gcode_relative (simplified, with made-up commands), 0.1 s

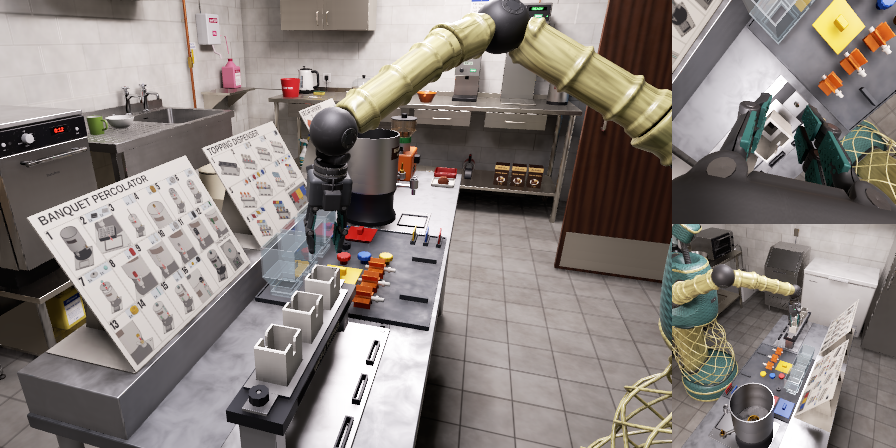R 843 -6 229, 11 -12 -99, -92 -38 -5, 42. Base. Camera 642 829 614, 19 -91 -38, -98 -21 0

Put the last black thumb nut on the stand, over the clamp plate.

G91 G1 X-0.8 Y-23.1 Z-3.3 A-0.9 B-0.2 C2.2 S42.4
